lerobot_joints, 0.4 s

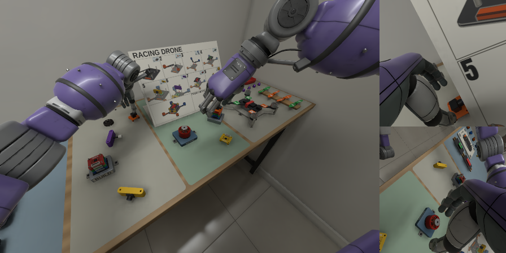R joints 140 69 -89 115 119 -71 -69, 467 -198 169, 41 -2 -91, -28 95 -14, 50, tips 15 14 124, 24 79 125, 7 79 125, -10 40 66. L joints 111 8 -63 56 29 -91 70, 719 83 62, 1 2 -100, -85 -53 -2, 50, tips 15 -14 124, 23 -79 125, 6 -80 125, -10 -40 66. Torso joints 316. Base. Head -18 43. Camera 195 -26 382, 70 -23 -68, -31 -95 0
{"right_j1.pos": 139.9, "right_j2.pos": 69.1, "right_j3.pos": -88.7, "right_j4.pos": 114.8, "right_j5.pos": 118.5, "right_j6.pos": -70.8, "right_j7.pos": -69.3, "right_grip.pos": 52, "right_thumb_x.pos": 14.9, "right_thumb_y.pos": 14.0, "right_thumb_z.pos": 124.3, "right_index_x.pos": 23.6, "right_index_y.pos": 78.9, "right_index_z.pos": 125.2, "right_middle_x.pos": 6.6, "right_middle_y.pos": 79.3, "right_middle_z.pos": 124.9, "right_ring_x.pos": -10.1, "right_ring_y.pos": 40.1, "right_ring_z.pos": 65.8, "left_j1.pos": 110.9, "left_j2.pos": 7.9, "left_j3.pos": -63.4, "left_j4.pos": 56.2, "left_j5.pos": 28.5, "left_j6.pos": -90.7, "left_j7.pos": 69.9, "left_grip.pos": 52, "left_thumb_x.pos": 14.9, "left_thumb_y.pos": -14.1, "left_thumb_z.pos": 124.3, "left_index_x.pos": 23.5, "left_index_y.pos": -78.9, "left_index_z.pos": 125.2, "left_middle_x.pos": 6.3, "left_middle_y.pos": -79.6, "left_middle_z.pos": 125.3, "left_ring_x.pos": -10.0, "left_ring_y.pos": -40.2, "left_ring_z.pos": 66.0, "t1.pos": 315.7, "forward.pos": 0.0, "left.pos": 0.0, "turn_left.pos": 0.0, "pan.pos": -18.0, "tilt.pos": 43.0}

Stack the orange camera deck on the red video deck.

{"right_j1.pos": 139.9, "right_j2.pos": 71.7, "right_j3.pos": -88.2, "right_j4.pos": 113.2, "right_j5.pos": 119.4, "right_j6.pos": -73.3, "right_j7.pos": -73.0, "right_grip.pos": 52, "right_thumb_x.pos": 15.0, "right_thumb_y.pos": 14.0, "right_thumb_z.pos": 124.3, "right_index_x.pos": 23.5, "right_index_y.pos": 78.5, "right_index_z.pos": 125.2, "right_middle_x.pos": 6.6, "right_middle_y.pos": 79.8, "right_middle_z.pos": 125.4, "right_ring_x.pos": -10.0, "right_ring_y.pos": 40.2, "right_ring_z.pos": 65.6, "left_j1.pos": 110.6, "left_j2.pos": 8.0, "left_j3.pos": -63.5, "left_j4.pos": 56.4, "left_j5.pos": 28.3, "left_j6.pos": -90.4, "left_j7.pos": 70.2, "left_grip.pos": 52, "left_thumb_x.pos": 15.2, "left_thumb_y.pos": -13.7, "left_thumb_z.pos": 124.4, "left_index_x.pos": 23.7, "left_index_y.pos": -78.5, "left_index_z.pos": 125.4, "left_middle_x.pos": 6.3, "left_middle_y.pos": -79.7, "left_middle_z.pos": 125.4, "left_ring_x.pos": -10.0, "left_ring_y.pos": -40.2, "left_ring_z.pos": 66.7, "t1.pos": 316.2, "forward.pos": 0.0, "left.pos": 0.0, "turn_left.pos": 0.0, "pan.pos": -17.9, "tilt.pos": 43.0}
